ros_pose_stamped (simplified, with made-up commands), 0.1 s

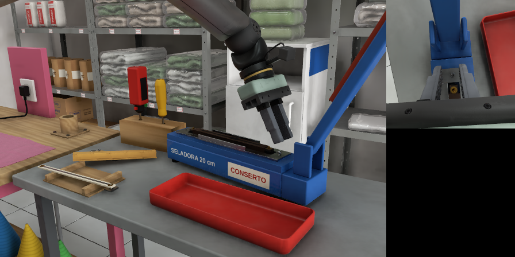R 519 -521 923, -20 -42 -88, -91 42 1, 25. Base. Camera -240 -616 1169, 89 34 -29, 35 -94 -3
pose: {position: {x: 0.5194, y: -0.5208, z: 0.9227}, orientation: {x: 0.525, y: -0.816, z: 0.129, w: 0.205}}
gripper: {position: 0.0248}
base: {forward: 0.0000, left: 0.0000, turn_left: 0.000}

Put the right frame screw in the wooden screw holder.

pose: {position: {x: 0.5188, y: -0.5198, z: 0.9111}, orientation: {x: 0.525, y: -0.816, z: 0.129, w: 0.204}}
gripper: {position: 0.0198}
